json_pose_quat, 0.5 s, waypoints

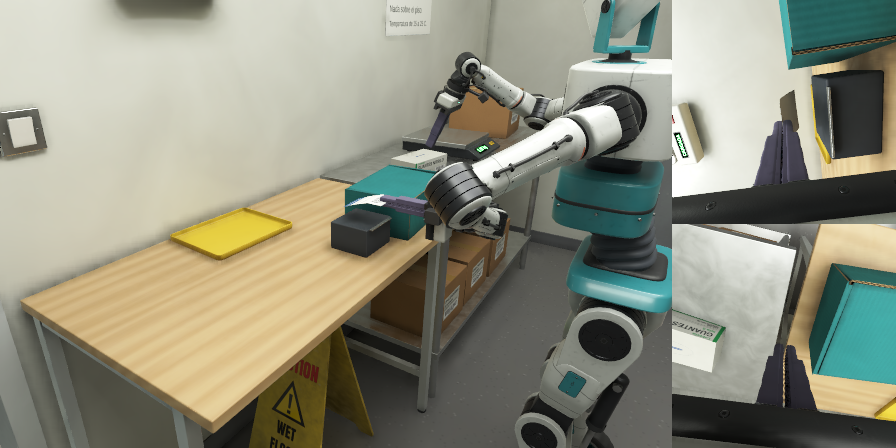R 571 -217 186, 37 2 -93, -6 100 0, 4. L 486 225 137, 100 0 0, 0 0 -100, 0. Base. Camera -45 1203 536, 53 -76 -38, -82 -57 -1
{"right": {"position": [0.571, -0.217, 0.186], "rotation": [0.190, -0.031, 0.981, 0.005], "gripper": 0.004}, "left": {"position": [0.486, 0.225, 0.137], "rotation": [0.498, -0.501, 0.501, -0.499], "gripper": 0.000}, "base": [0.000, 0.000, 0.000]}

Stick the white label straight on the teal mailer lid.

{"right": {"rotation": [0.193, -0.031, 0.981, 0.005], "gripper": 0.007}, "left": {"position": [0.504, 0.213, 0.169], "rotation": [0.498, -0.503, 0.498, -0.501]}}
